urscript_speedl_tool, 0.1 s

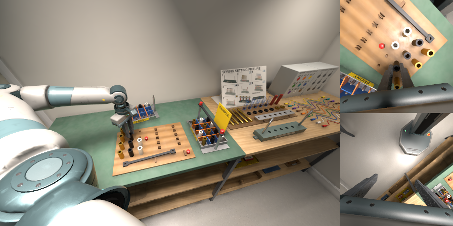R 455 274 61, 0 100 0, -80 0 60, 128. L -229 540 476, 0 100 0, -46 0 -89, 23. Base. Head 37 39. Camera 603, 0 63 78, 100 0 0

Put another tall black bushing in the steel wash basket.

speedl(in_tool([0.000, 0.000, 0.000, 0.00, 0.00, 0.00]), a=5) # right
rq_move(0) # right
speedl(in_tool([-0.032, -0.035, -0.149, 0.00, 0.00, 0.00]), a=5) # left
rq_move(226) # left
set_base([0.000, 0.000, 0.00])
set_head([0.00, 0.00])
